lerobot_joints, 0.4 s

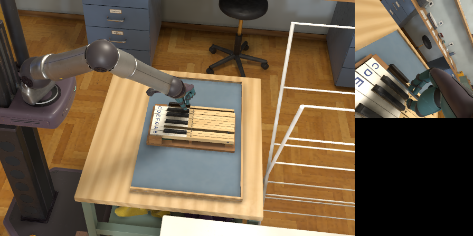R joints 20 58 38 92 18 24 -114, 587 169 102, 28 1 -96, -1 100 1, 15, tips 14 32 124, 24 62 125, 6 62 125, -10 41 65, -22 39 59. Torso joints 722. Base. Camera 685 -1218 1456, -6 69 -72, 99 11 2
{"j1.pos": 19.9, "j2.pos": 57.7, "j3.pos": 37.6, "j4.pos": 91.7, "j5.pos": 18.2, "j6.pos": 23.5, "j7.pos": -113.5, "grip.pos": 16, "thumb_x.pos": 14.5, "thumb_y.pos": 31.7, "thumb_z.pos": 124.4, "index_x.pos": 23.8, "index_y.pos": 62.1, "index_z.pos": 125.1, "middle_x.pos": 6.3, "middle_y.pos": 62.0, "middle_z.pos": 125.3, "ring_x.pos": -10.1, "ring_y.pos": 40.7, "ring_z.pos": 65.1, "little_x.pos": -21.6, "little_y.pos": 39.1, "little_z.pos": 59.0, "t1.pos": 721.9, "forward.pos": 0.0, "left.pos": 0.0, "turn_left.pos": 0.0}

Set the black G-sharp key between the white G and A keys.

{"j1.pos": 8.8, "j2.pos": 61.4, "j3.pos": 33.6, "j4.pos": 86.1, "j5.pos": 18.3, "j6.pos": 22.3, "j7.pos": -107.3, "grip.pos": 16, "thumb_x.pos": 14.5, "thumb_y.pos": 31.5, "thumb_z.pos": 124.4, "index_x.pos": 24.5, "index_y.pos": 62.4, "index_z.pos": 125.3, "middle_x.pos": 6.4, "middle_y.pos": 62.1, "middle_z.pos": 125.3, "ring_x.pos": -10.2, "ring_y.pos": 40.8, "ring_z.pos": 65.7, "little_x.pos": -21.4, "little_y.pos": 39.3, "little_z.pos": 58.9, "t1.pos": 722.5, "forward.pos": 0.0, "left.pos": 0.0, "turn_left.pos": 0.0}
